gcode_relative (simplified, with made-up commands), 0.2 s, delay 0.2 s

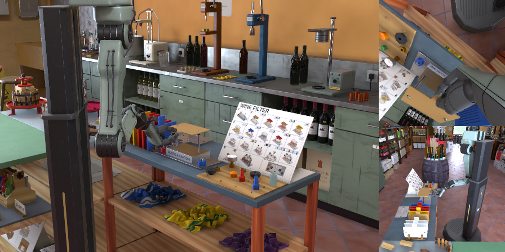R 283 350 140, 74 67 -2, -4 1 -100, 0, tips 19 46 148, 31 64 150, 8 65 150, -13 52 67. Base. Camera 353 -1784 763, 0 96 -27, 100 0 -1

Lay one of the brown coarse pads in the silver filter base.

G91 G1 X-0.1 Y0.0 Z-14.1 A-0.5 B0.5 C0.0 S0.0
